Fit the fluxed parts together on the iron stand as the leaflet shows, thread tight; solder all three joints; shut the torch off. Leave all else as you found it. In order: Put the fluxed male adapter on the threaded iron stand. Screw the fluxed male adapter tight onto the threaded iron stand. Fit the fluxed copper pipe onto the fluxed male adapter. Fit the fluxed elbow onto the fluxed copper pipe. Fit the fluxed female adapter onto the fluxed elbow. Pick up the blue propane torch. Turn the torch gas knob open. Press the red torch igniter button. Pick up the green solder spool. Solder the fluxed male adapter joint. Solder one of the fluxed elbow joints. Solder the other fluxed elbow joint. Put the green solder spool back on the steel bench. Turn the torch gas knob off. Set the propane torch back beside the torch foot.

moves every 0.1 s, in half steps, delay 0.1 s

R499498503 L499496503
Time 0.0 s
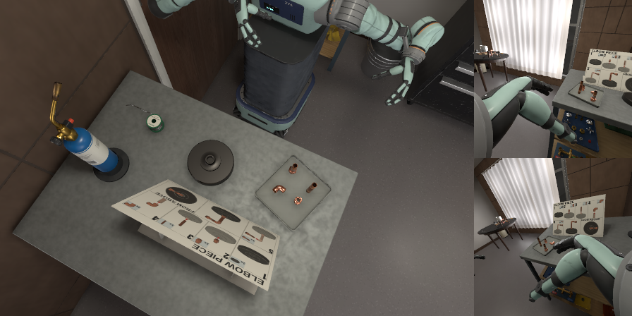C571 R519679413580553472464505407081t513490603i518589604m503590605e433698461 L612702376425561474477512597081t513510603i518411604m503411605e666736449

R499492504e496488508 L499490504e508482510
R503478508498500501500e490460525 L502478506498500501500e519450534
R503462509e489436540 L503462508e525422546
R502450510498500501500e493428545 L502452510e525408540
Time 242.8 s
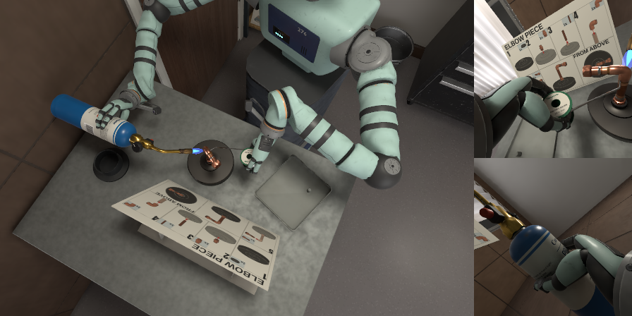C571 R408690337465511407496401490064t513503604i518582606m504578606e432694452 L508705320471596505516500599049t513492605i518431605m503431605e587672302

hold
hold
hold
hold
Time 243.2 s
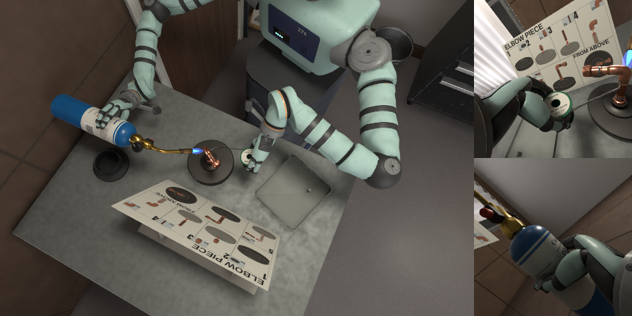C571 R408690337465511407496401490064t513503604i518582606m504578606e432694452 L508705320471596505516500599049t513492605i518431605m503431605e587672302

hold
hold
hold
hold
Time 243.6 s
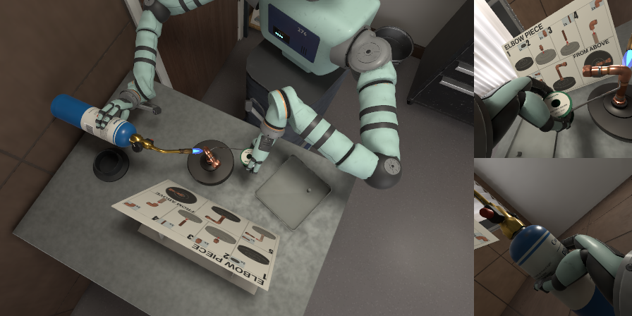C571 R408690337465511407496401490064t513503604i518582606m504578606e432694452 L508705320471596505516500599049t513492605i518431605m503431605e587672302

hold
hold
hold
hold
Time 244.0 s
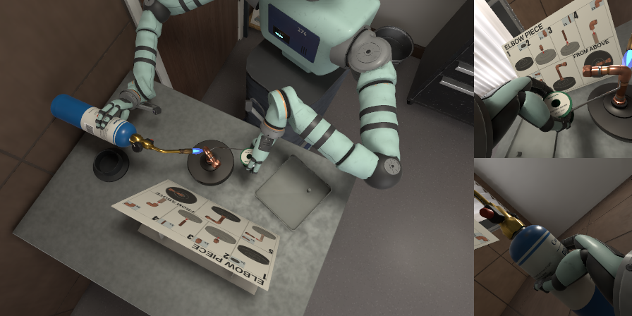C571 R408690337465511407496401490064t513503604i518582606m504578606e432694452 L508705320471596505516500599049t513492605i518431605m503431605e587672302

hold
hold
hold
hold
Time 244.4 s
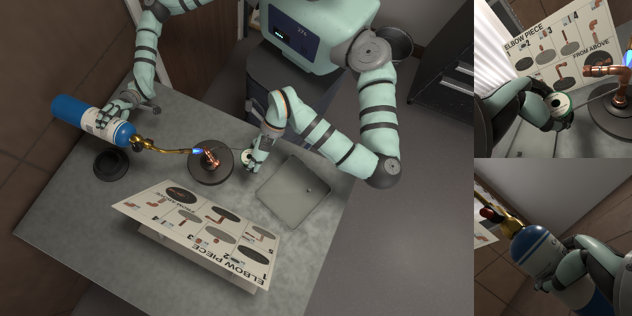C571 R408690337465511407496401490064t513503604i518582606m504578606e432694452 L508705320471596505516500599049t513492605i518431605m503431605e587672302

hold
hold
hold
hold
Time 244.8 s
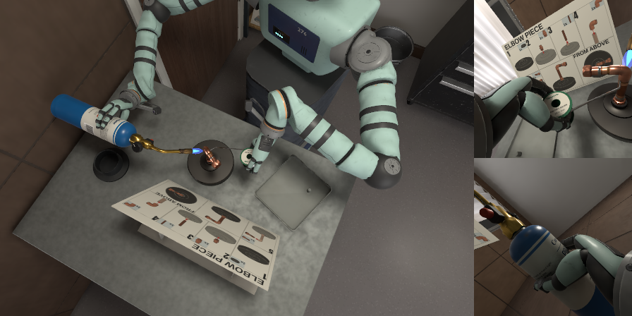C571 R408690337465511407496401490064t513503604i518582606m504578606e432694452 L508705320471596505516500599049t513492605i518431605m503431605e587672302

hold
hold
hold
hold
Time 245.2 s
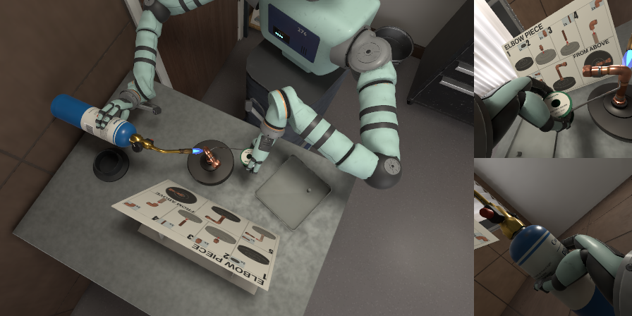C571 R408690337465511407496401490064t513503604i518582606m504578606e432694452 L508705320471596505516500599049t513492605i518431605m503431605e587672302

hold
hold
R503494503
R503498503 L501494504
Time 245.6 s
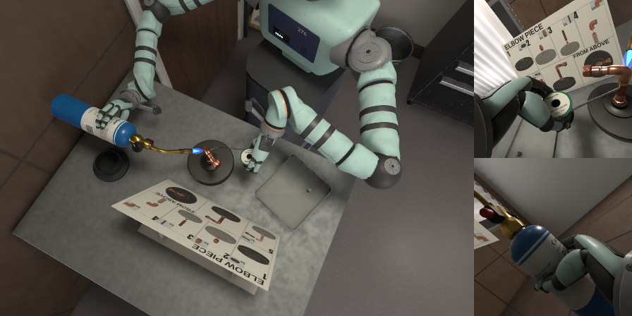C571 R408690337465511407496401490064t513503604i518582606m504578606e432694452 L508705320471596505516500599049t513492605i518431605m503431605e587672302

R505500502
R503500503 L501496502
R503500503 L501496502
R503498503
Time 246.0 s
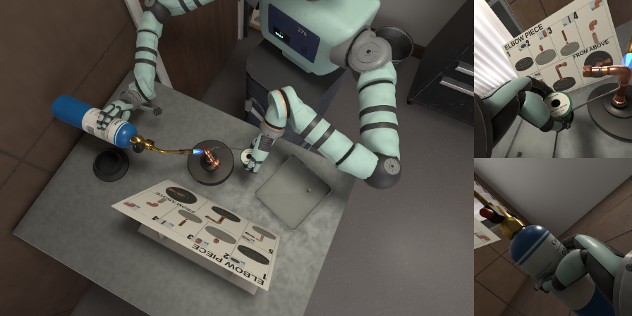C571 R408691337465511407496401490064t513503604i518582606m504578606e433694452 L508704320471596505516500599049t513492605i518431605m503431605e587672302

R503496503
hold
Rt503545490m501484498
hold
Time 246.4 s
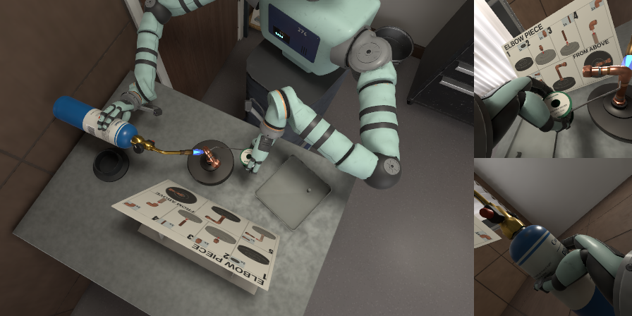C571 R408692337465511407496401490064t513503604i518582606m504578606e433695452 L508704320471596505516500599049t512492604i518431605m503431605e586672302

hold
hold
hold
hold
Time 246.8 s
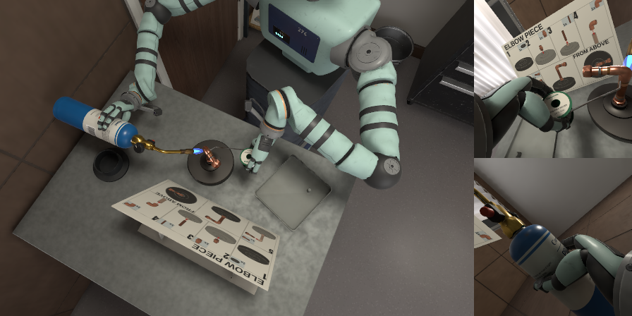C571 R408692337465511407496401490065t514503604i518582606m504578606e433695452 L508704320471596505516500599049t512492604i518431605m503431605e586672302

hold
hold
hold
hold
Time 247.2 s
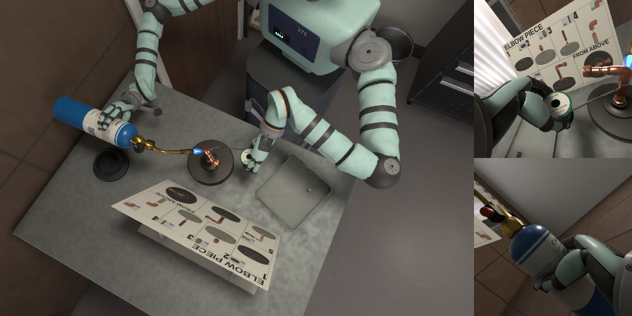C571 R408692337465511407496401490065t514503604i518582606m504578606e433695452 L508704320471596505516500599049t512492604i518431605m503431605e586672302

hold
hold
hold
hold
